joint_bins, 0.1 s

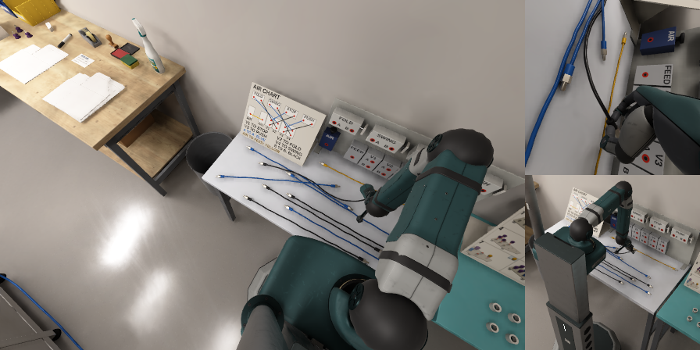R joints 2 72 112 -46 -62, 537 -42 915, 30 -54 -79, 71 68 -20, 3, tips 18 34 106, 19 59 107, 6 45 63. Torso joints 915. Base. Camera -6 204 1846, 38 22 -90, 50 -86 0

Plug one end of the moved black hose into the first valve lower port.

124 124 121 153 112 0 128 130 127 128 127 127 128 128 128 128 128 128 128
